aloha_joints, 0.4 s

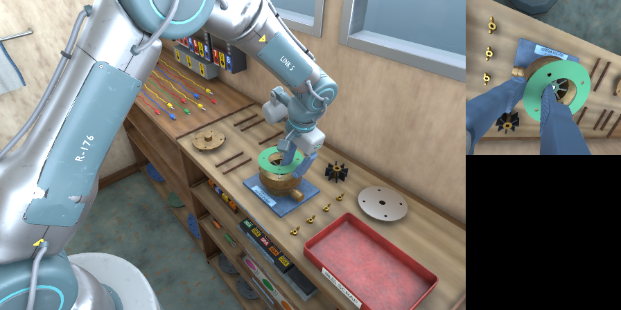R joints -2 39 97 20 45 -11, 608 83 128, 0 24 -97, 1 97 24, 28. Torso joints 234. Base. Camera 163 -356 676, 41 65 -64, 80 -59 -8
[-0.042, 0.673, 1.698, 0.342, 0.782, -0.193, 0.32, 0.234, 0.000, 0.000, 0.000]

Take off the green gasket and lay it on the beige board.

[-0.041, 0.656, 1.691, 0.335, 0.807, -0.183, 0.27, 0.234, 0.000, 0.000, 0.000]
